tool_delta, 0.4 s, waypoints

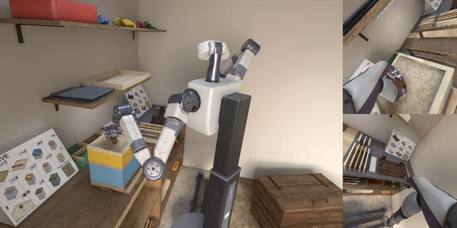R 313 488 1718, 0 100 0, -70 0 71, 96, tips 15 -12 123, 21 106 124, 4 106 125, -13 107 122, -28 104 102. L -285 565 1045, 0 100 0, 71 0 -71, 23, tips 16 -26 124, 21 -62 125, 4 -67 125, -13 -59 122, -28 -62 109. Base. Camera 835, 2 36 93, 100 -5 0

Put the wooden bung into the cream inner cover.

R500500500 L499501511500500500485t501495499i500503499m500503499r500499500l500500500 B500500500
